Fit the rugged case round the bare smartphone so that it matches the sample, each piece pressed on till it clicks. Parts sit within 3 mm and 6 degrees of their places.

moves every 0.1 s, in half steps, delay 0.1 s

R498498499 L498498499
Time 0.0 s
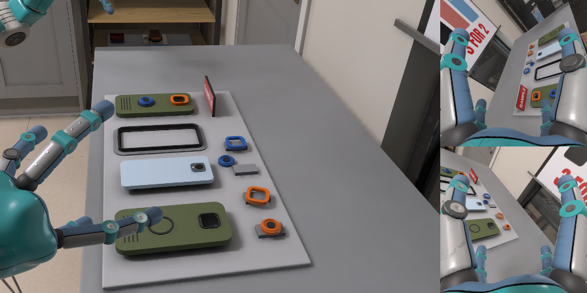C533 R476561337551507586583522449126t500427623i572500623m500572623r428500623e411617290 L448555501554507416416496445126t500573623i573500623m500427623r427500623e367602548

Ri502500499r498500499
Ri509500496r491500496
Ri512500494r488500494
Ri519500488r481500488
Ri515500490r485500490
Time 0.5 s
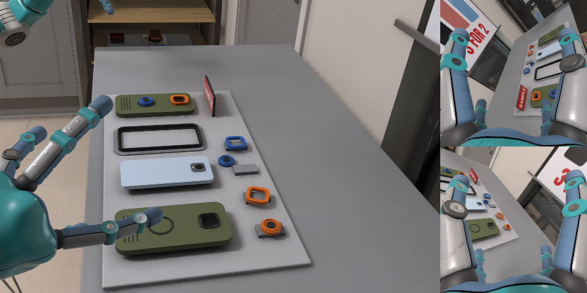C533 R476561337551507586583522449126t500427623i581500619m500572623r419500619e410617290 L448555500554507416416496445126t500573623i573500623m500427623r427500623e367602548

Ri511500492r489500492
Ri506500495r494500495
hold
Rt500496498i501500499m500499500r499500499
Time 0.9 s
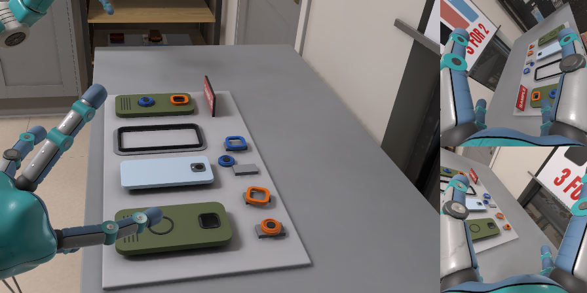C533 R476561337551507586583522449126t500427623i595500610m500572623r405500610e410617290 L448555500554507416416496445126t500573623i573500623m500427623r427500623e367602548

Rt500505500i488500508m500494500r512500508
Rt500508501i477500514m500494501r520500513
Rt500510501m500493500r522500513
Rt500510500i487500507m500492500r525500511
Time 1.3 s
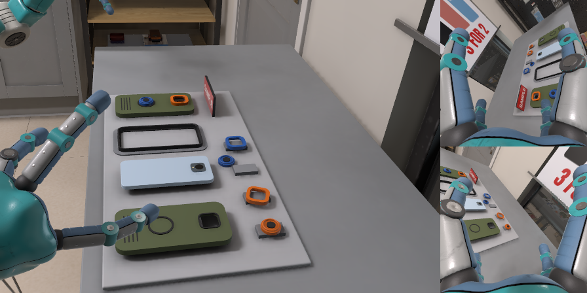C533 R476561337551507586583522449121t500432623i581500619m500567624r417500618e410617290 L448555500554506416416496445126t500573623i573500623m500427623r427500623e367602548

Rt500509500m500492500r526500508
Rt500510500m500491500r526500506
Rt500508499m500493499r526500503
Rr526500500
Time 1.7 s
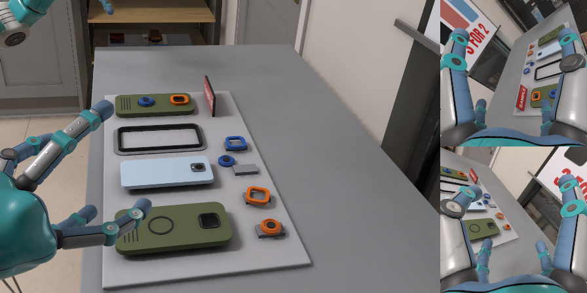C533 R476561337551507586583522449099t500444624i573500623m500557624r447500628e410617290 L448555500554506416416496445126t500573623i573500623m500427623r427500623e367602548

Rt500502500r526500498
Rm500499500r525500495
Rt500499500r525500493
Rr524500490
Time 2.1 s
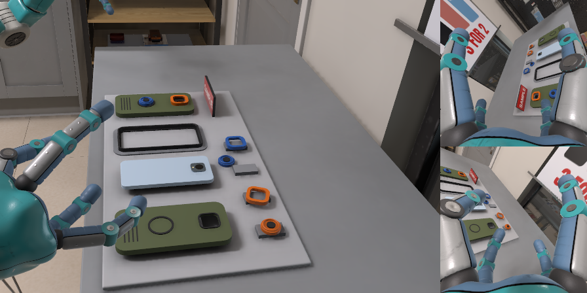C533 R476561337551507586583522449092t500448623i573500623m500553623r477500626e410617290 L448555500554506416416496445126t500573623i573500623m500427623r427500623e367602548

Rr522500488
Rr521500486
Rr519500484
R497494501r517500483
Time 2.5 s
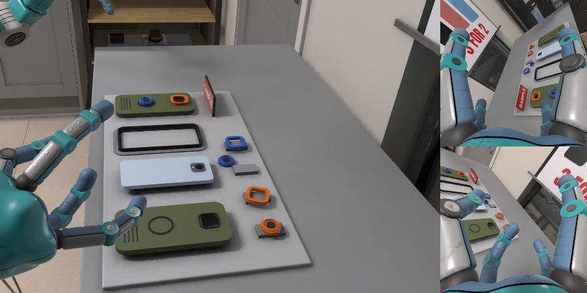C533 R476561337551507586583522449092t500447623i573500623m500553623r504500612e410617290 L448555500554506416416496445126t500573623i573500623m500427623r427500623e367602548

Rr512500485
Rr507500488
Rr503500490
Rr501500492
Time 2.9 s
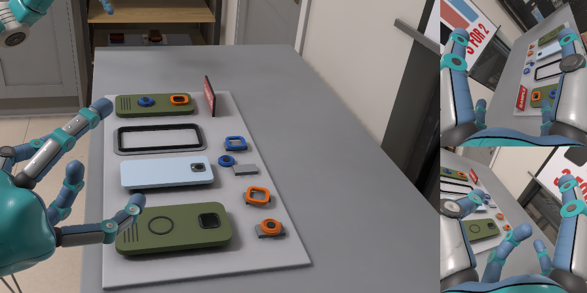C533 R476560337551507586583522449092t500447623i573500623m500553623r518500595e411617290 L448555500554506416416496445126t500573623i573500623m500427623r427500623e367602548

Rr500500492 B501500502
Rr500500492 B506500512
Rr499500492 B514500528
R503500502r499500493 L502500504 B518501539
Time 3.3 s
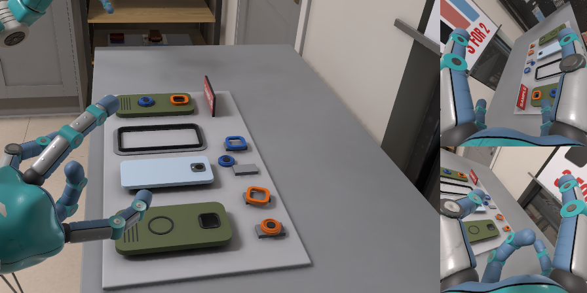C533 R479560340549507587584522450092t500447623i573500623m500553623r518500585e413617291 L447555502556506417417496444126t500573623i573500623m500427623r427500623e367602548

B517501538
B510502520
L498496496
hold
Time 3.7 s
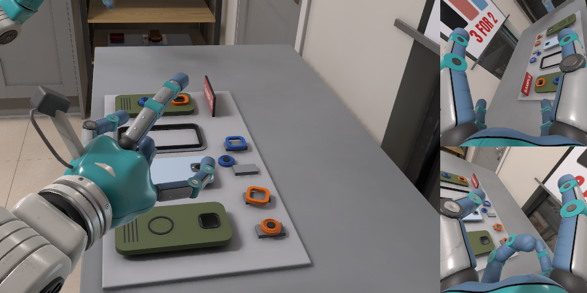C533 R491561353541508591588523458092t500447623i573500623m500553623r517500579e430617298 L445556512563507423423495437126t500573623i573500623m500427623r427500623e360602550

hold
hold
R507506512496504502500 B500500500
R513512523491510506500
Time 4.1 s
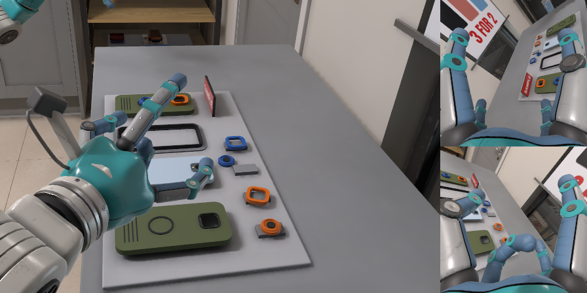C533 R491561352542508590588523457092t500447623i573500623m500553623r517500579e430617298 L446555512563507422422496437126t500573623i573500623m500427623r427500623e361602550

R527522542487514513500
R538532555483518515500 L499498502
R541538564479522517500
R539540567476524518500e537460496
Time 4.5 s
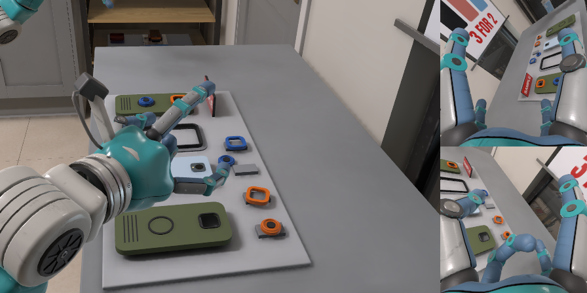C533 R498567362551522583580525445092t500447623i573500623m500553623r517500579e432613296 L445555512563507422422496437126t500573623i573500623m500427623r427500623e361602550

R535542570476524518500 L497498501
R527544571478524519500
R518544570477526520500
R508542571475526519500
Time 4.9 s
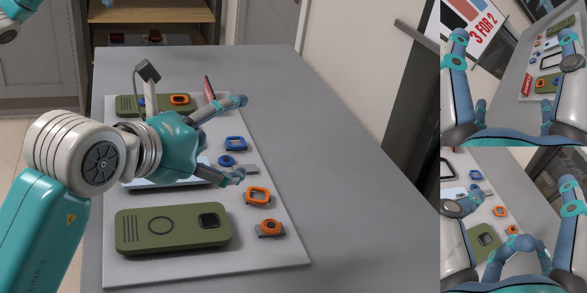C533 R505578377559543568565524428092t500447623i573500623m500553623r517500579e441604296 L445555512563507422422496437126t500573623i573500623m500427623r427500623e360602550

R499542569475526519500
R487544569477526520500
R471544567477526520500
R458544568477524520500 L498496499
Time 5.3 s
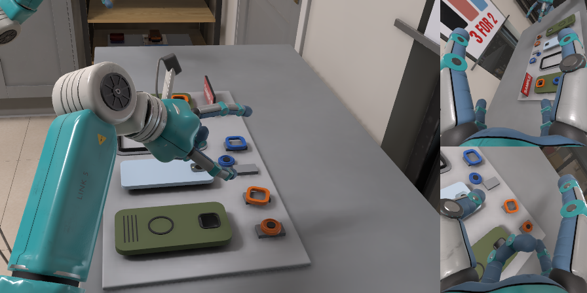C533 R505588392563563546546517413092t500447623i573500623m500553623r517500579e457595306 L445555512563507423423496437126t500573623i573500623m500427623r427500623e360602550

R448544569478524519500
R445544567478524519500
R448538559479522517500 L498498499
R456532550483518515500e529480585 L499498497
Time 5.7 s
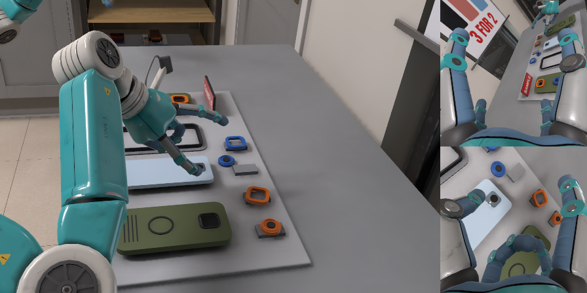C533 R494598406559577523528507404092t500447623i573500623m500553623r517500579e470594329 L445555512563507423423496437126t500573623i573500623m500427623r427500623e360602550

R469524535488512511500e521466551
R481514521490508508500e514470529
R490506510e507484514 L498496499
hold
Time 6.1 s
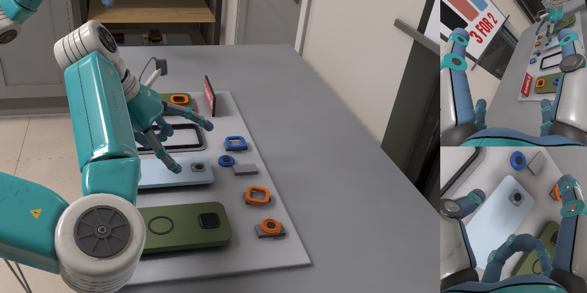C533 R488603413555583511520500402092t500447623i573500623m500553623r517500579e474589342 L445555512563507423423496437126t500573623i573500623m500427623r427500623e360602550

hold
hold
hold
hold
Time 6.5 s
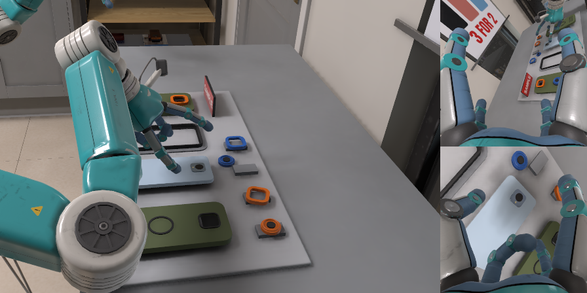C533 R488603413555583511520500402092t500447623i573500623m500553623r517500579e475588343 L445555512563506423423496437126t500573623i573500623m500427623r427500623e360603550

R491516499502500501500
R484534499501500503500e488534497
R484542499e486542500
R488538499e487536498
